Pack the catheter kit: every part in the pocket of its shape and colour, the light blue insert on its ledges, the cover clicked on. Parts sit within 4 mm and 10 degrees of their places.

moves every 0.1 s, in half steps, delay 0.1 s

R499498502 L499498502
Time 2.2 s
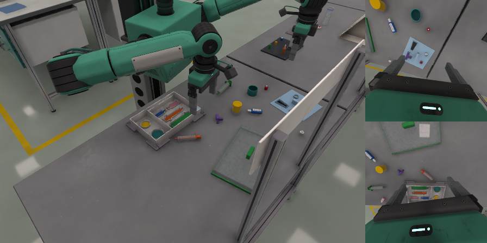C546 R516633398500600500445500417110e425593385 L617635475500600501556499583110e610594567

B497497496
B488488485
B477477471
B467468459
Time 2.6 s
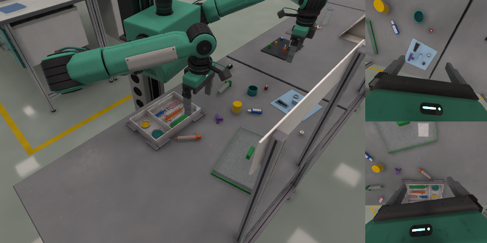C546 R504633395499600499441499419110e411593386 L608636468500600500559500581110e604594559

L487492497 B462463453
B462463453
B467468458
B476476468
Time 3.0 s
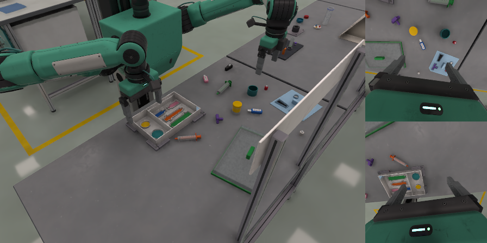C546 R464633388501600500432500427110e378594390 L577635447501600501569499573110e589594542

B487486482
hold
hold
hold
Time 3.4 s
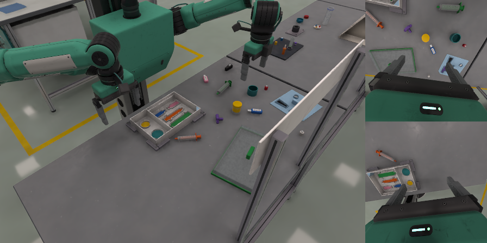C546 R452633387500600500428500430110e361593394 L568636441500600501572499570110e580595532

hold
hold
hold
hold
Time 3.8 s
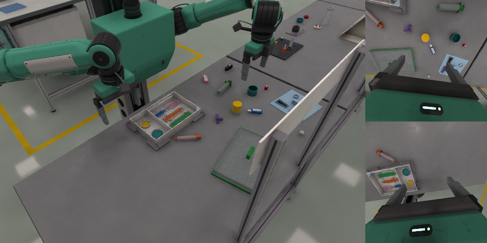C546 R451633387500600500428500430110e361594394 L567635441501600501572499569110e580594532

hold
L503508503500496500460
L507520504500488500460
L516538507500480500460
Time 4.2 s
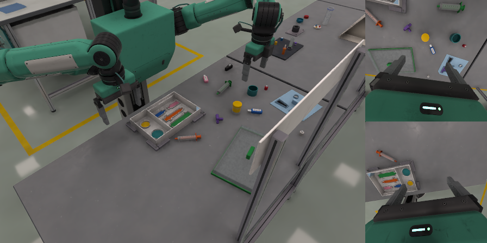C546 R452633387500600500428500430110e361593394 L567637441501600501570499571097e580595532

L522554507500472500460
L527570508500466500470
L529576510498462500500e515530511
L531582509498460500500e515530511
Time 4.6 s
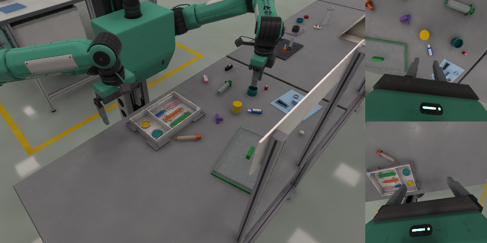C546 R452633387500600500428500430110e361593394 L572650442500600501553499585038e582600534

L531582509500460500500e514534507
L527582508500464500500e513538501
L525574509500470500500e511534502
L518556506500478500500e506524501
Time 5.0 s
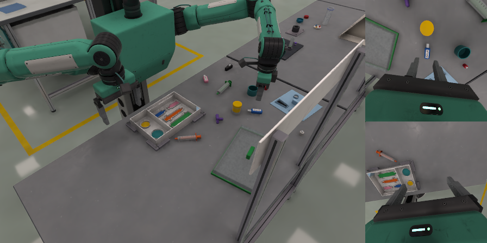C546 R452633387500600500428500430110e361593394 L579670444500600501524499597038e586608536

L509538504500486498500
L503518503500492498500
hold
hold
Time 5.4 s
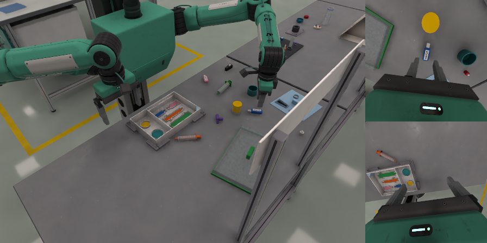C546 R452633387500600500428500430110e361594394 L581675444501600501517499599038e586610536

hold
L500498502
hold
L499496502
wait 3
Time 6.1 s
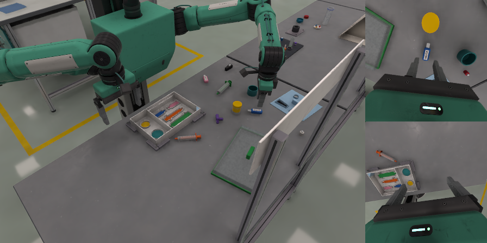C546 R452633387500600500428500430110e361594394 L581675444501600501517499599038e586610536

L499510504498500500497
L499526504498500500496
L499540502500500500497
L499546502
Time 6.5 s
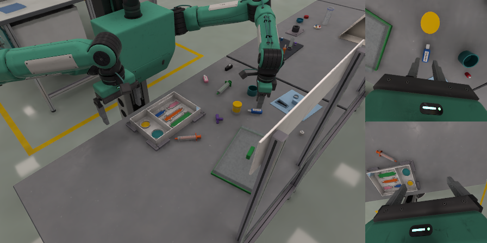C546 R452633387500600500428500430110e361594394 L581679445500600500517500599032e587612537

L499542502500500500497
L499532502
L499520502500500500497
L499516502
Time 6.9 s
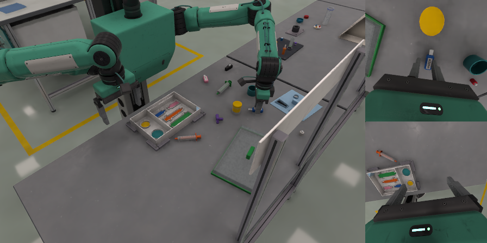C546 R452633387500600500428500430110e361593394 L580686445501600501517499599026e588616536

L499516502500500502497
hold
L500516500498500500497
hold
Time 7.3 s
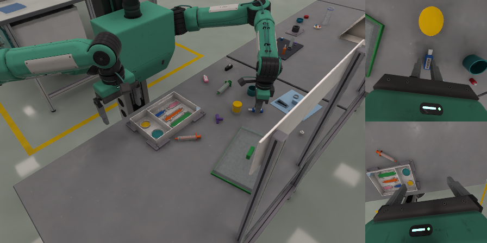C546 R452633387500600500428500430110e361593394 L580686445501600501517498599021e588616536

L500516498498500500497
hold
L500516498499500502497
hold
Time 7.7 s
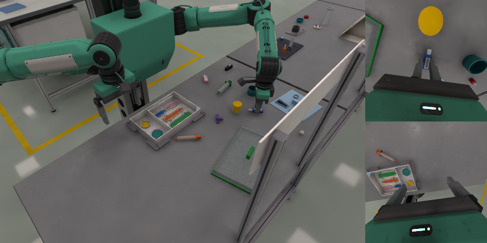C546 R452633387500600500428500430110e361593394 L580686445501600502517498599016e588616535

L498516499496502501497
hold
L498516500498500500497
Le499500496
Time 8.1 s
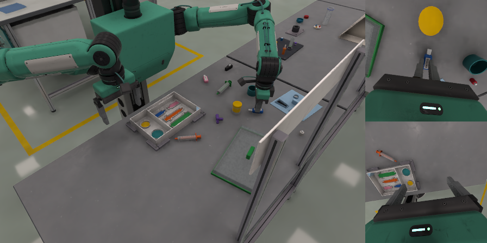C546 R452633387500600500428500430110e361593394 L580686445501600501517499598011e588616536

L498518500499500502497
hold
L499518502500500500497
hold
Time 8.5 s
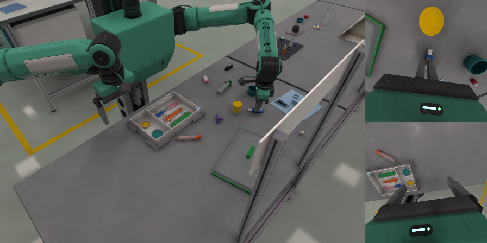C546 R452633387500600500428500430110e361593394 L580686445501600500517500598001e587615536

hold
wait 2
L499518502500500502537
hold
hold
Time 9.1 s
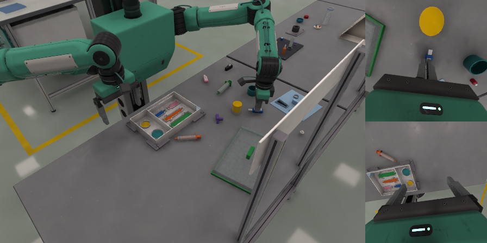C546 R452633387500600500428500430110e361593394 L580686444500600501517499598027e587615535

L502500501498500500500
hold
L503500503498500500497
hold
